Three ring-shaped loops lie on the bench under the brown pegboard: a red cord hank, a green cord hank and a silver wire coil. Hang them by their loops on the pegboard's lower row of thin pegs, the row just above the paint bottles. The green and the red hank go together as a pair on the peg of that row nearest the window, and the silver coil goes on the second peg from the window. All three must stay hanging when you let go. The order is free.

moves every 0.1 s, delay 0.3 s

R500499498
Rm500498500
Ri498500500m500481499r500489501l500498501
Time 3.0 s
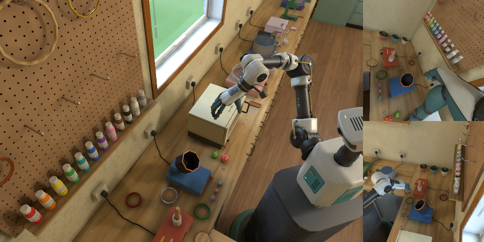C548 R550700439500600500404500473096t515488623i521606624m504606625r487607622l472604602e637672487

Ri496500500m500456485r500458494l502476507
Ri495500500m502444462r502436467l506446496
Ri496500500m502457456r503447447l507438468
Rm502480467r502475452l504460454
hold
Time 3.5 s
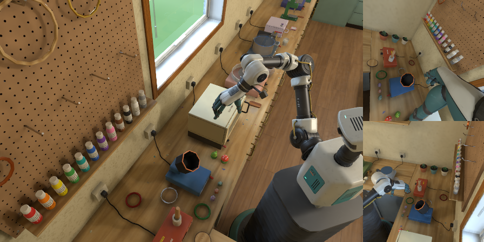C548 R550700439500600500404500473082t515488623i518606624m504563611r488565615l474579609e637672487

Rm500498493l501500485
Rm500500495r500500498l501500497
Rr500500499l501500498
R500500495498500499500
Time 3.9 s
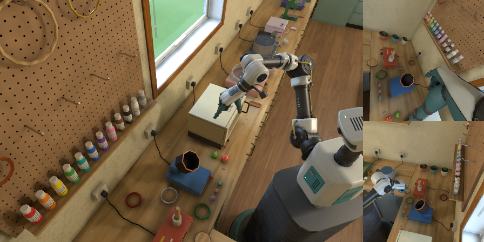C548 R550700439500600500404500473072t515488623i515605624m506543578r490540567l478539564e637672487

R500501490494501498500l500500498
R500503484489502497500l500500498
R500504478485502495500
R500504473481503493500
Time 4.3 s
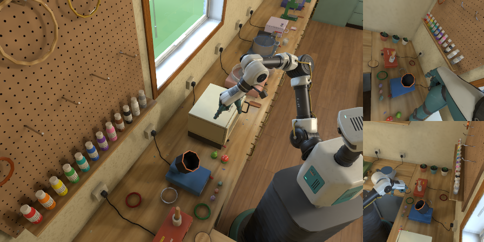C548 R550700437501600496404500473072t515488623i515605624m506544574r490540567l479539562e636672487

R501503468476505491500
R503500465472506488500
R504497464469507484500
R503494464467508481500
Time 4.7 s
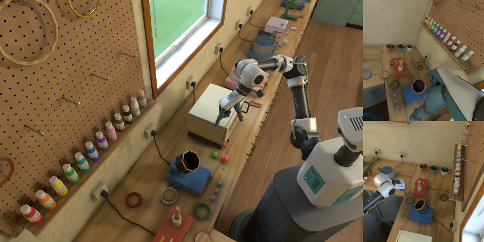C548 R551702425510594468402503478072t515488623i515605624m506544574r490540567l478539560e632676490

R502490465465510477500
R501486468462511472500
R498483473461511468500
R494481480461511463500
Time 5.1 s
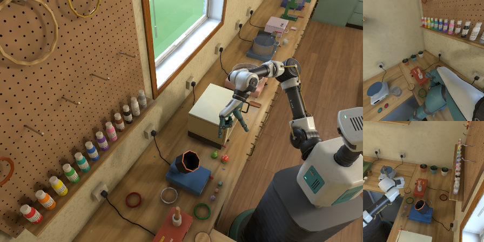C548 R553699408526562426404521485072t515488623i515605624m506544574r490540567l478539560e626684494

R490481487461511459500
R485483493461511454500
R479488499462509450500
R474495505462508447500
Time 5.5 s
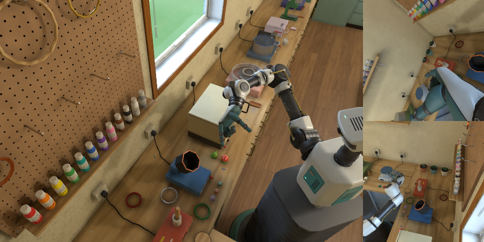C548 R551689399526495404423559476072t515488623i515605624m506544574r490540567l478539560e618698499

R471505509463506445500
R469515511465504444500
R469524511466502442500
R473533508468500443500
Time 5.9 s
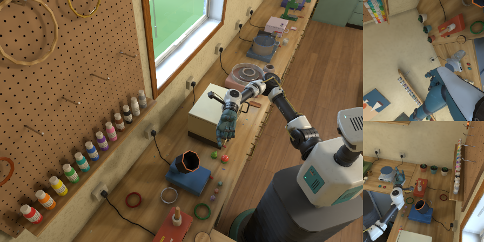C548 R539685402486437423475577441072t515488623i515605624m506544574r490540567l478539560e613715501

R477541505469498443500
R481549501470496444500
R487555497472496445500
R494561493476496448500
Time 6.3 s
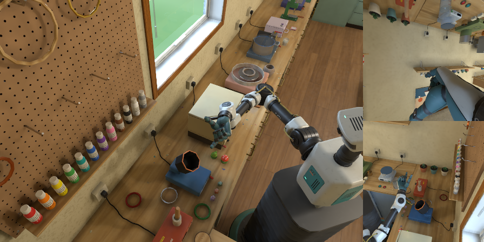C548 R525700408430445455528536411072t515488623i515605624m506544574r490540567l478539560e612733501

R499565491480497453500
R504565489486499460500
R509563488491499467500
R513556488496499474500
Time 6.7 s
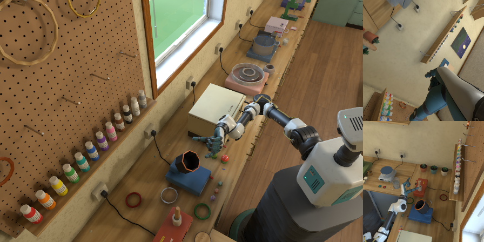C548 R520728407407495463537473411072t515488623i515605624m506544574r490540567l478539560e614749499

R515549489499498479500
R516542490500498483500
R514533491500498487500
R512524492500498490500
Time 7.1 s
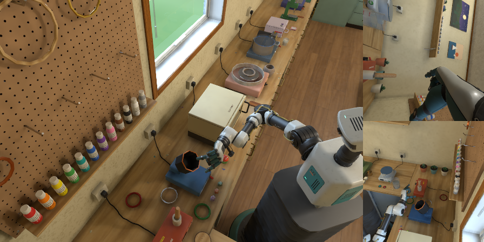C548 R526755403413529460523452415072t515488623i515605624m506544574r490540567l478539560e620763495

R509515494500498494500
R506508496501499497500
hold
R500499497500500499500
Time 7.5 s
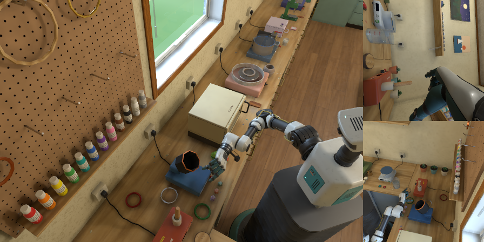C548 R531767400419542458517449416072t515488623i515605624m506544574r490540567l478539560e624768493

hold
R500499498
Rt500505502i500490502
R500503497501501498500t500512501i500483499
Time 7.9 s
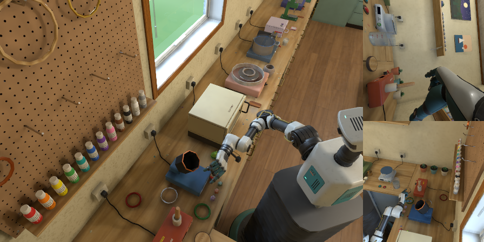C548 R532768400420543458517449416072t515488623i515605624m506544574r490540567l478539560e624770492

R500508495502501495500t500511501i500484497
R500513493503502492500t500511499i500488490
R501517492504503490500t500510494i501488484
R502518490504504489500t500512488i501489487
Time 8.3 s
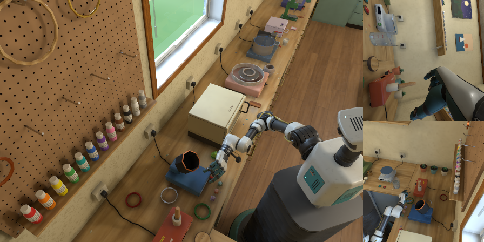C548 R532770399422547459514449415054t515498625i515589624m506544574r490540567l478539560e625774490

R502518490505504489500t501512484i501490492
R501517490505503488500t501511487i501492498
R501517491505503488500t501512492
R501516492505503488500t499502499i500497499r500500499l501500499
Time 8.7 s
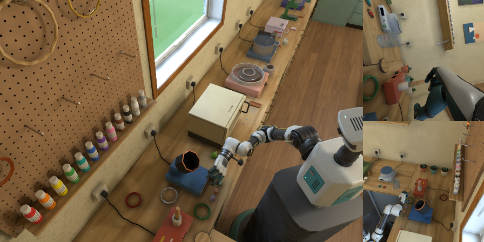C548 R533779396428560466502453412033t516512614i517575608m506544574r490540567l478539560e626790474

R500515492506503488500t500510497i501489496m500500498r500500497l501500497
R499514492506503488500t500502500i500499500m501500500r501500500l501500500
R499513492505502488500i500501501m500500501r500500501
R498512493505502488500t501500501i499505502l500500501
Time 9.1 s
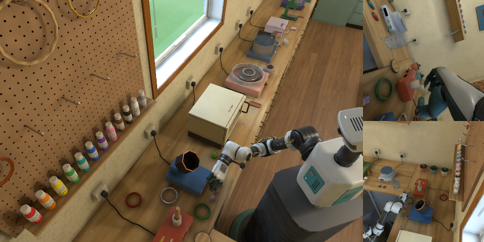C548 R533787393439575474490461409021t516521607i517568607m506543574r490540565l479539559e624800456

R497512493506502488500
R497512493506502488500
R497511493506501488500
R497511494506501488500
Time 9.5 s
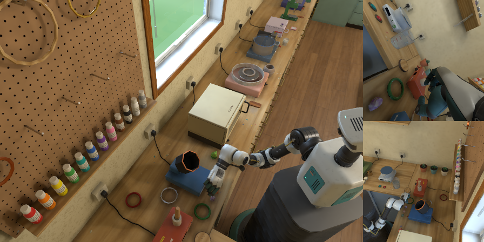C548 R533794391452586482481470406017t517524607i517569608m506543574r490540566l479539560e619804441

R496512495506501489500
R496513495506501489500
R496514495506500488500
R496516495506500489500
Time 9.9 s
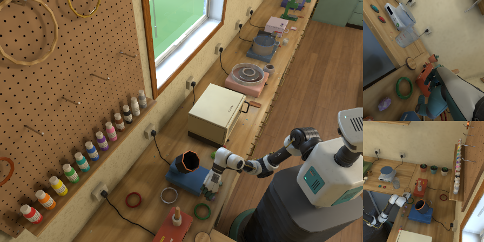C548 R531800389468594490475482405017t517525607i517569608m506543575r490540566l479539560e613803429

R495519497506500490500
R496521498505500492500
R496522499503500494500
R497518500502500496500
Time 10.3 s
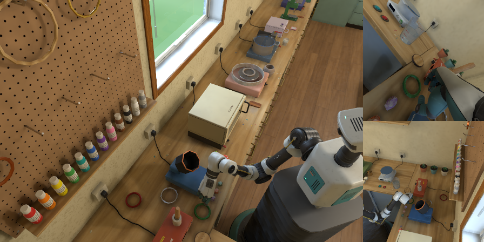C548 R530808388485599499473495404017t517525607i517569608m506543575r490540566l479539560e607801420

R499512500
R500506500
R501501499500500500500
R501498499
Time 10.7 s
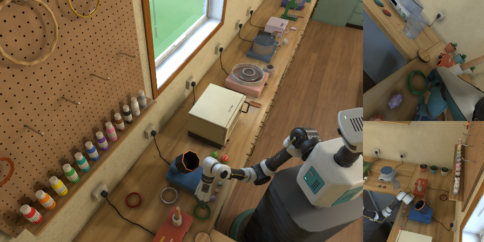C548 R528816388491600502473500404017t517525607i517569608m506543575r490540566l479539560e607801419

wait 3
R502498499
R502497499
hold
hold
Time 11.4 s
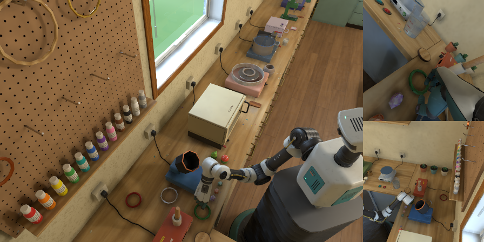C548 R528817388491600502473500404017t517525607i517569608m506543575r490540566l479539560e607801419

R501498499
hold
R501499499
R501502499
R502504500
R502504500
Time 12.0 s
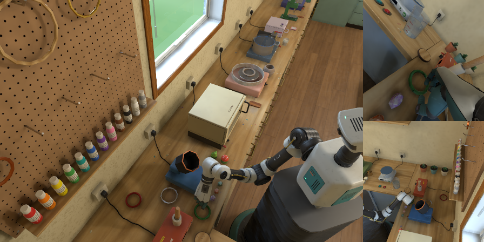C548 R528816388491600502473500404017t517525607i517569608m506543575r490540566l479539560e607801419

R501504500
R501504499
R502504499
R502504499
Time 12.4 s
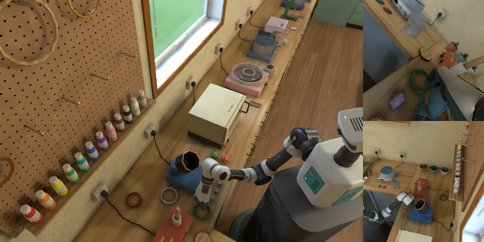C548 R529819388492600502473500404017t517525607i517569608m506543575r490540566l479539560e608801419

R501504500
R501504500
R501505499
R501505499
